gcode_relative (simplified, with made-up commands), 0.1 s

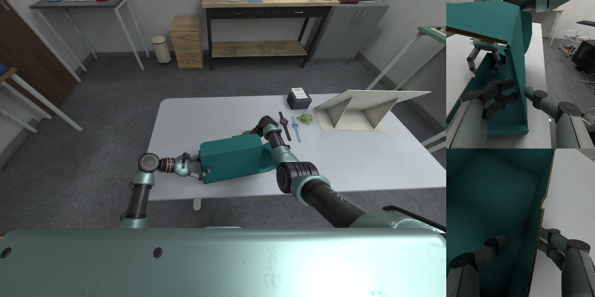R 571 -66 29, -8 63 -77, 82 48 30, 45, tips 0 -31 145, 12 31 146, -12 31 147. L 401 67 147, 16 -87 -47, -98 -19 0, 11, tips 0 14 142, 12 -18 145, -12 -11 143. Base. Head 0 57. Camera 117 0 741, 54 0 -84, 0 -100 0

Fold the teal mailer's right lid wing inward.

T1 G91 G1 X0.0 Y0.0 Z0.0 A0.0 B0.0 C0.0 S51.9
T1 M100 (thumb) 0.0 -1.1 1.1
T2 G91 G1 X0.6 Y2.8 Z1.5 A0.0 B0.0 C0.0 S39.6
T2 M100 (thumb) 0.0 5.4 1.2
T2 M100 (index) 0.0 -2.9 0.2
T2 M100 (middle) 0.0 -1.1 1.0
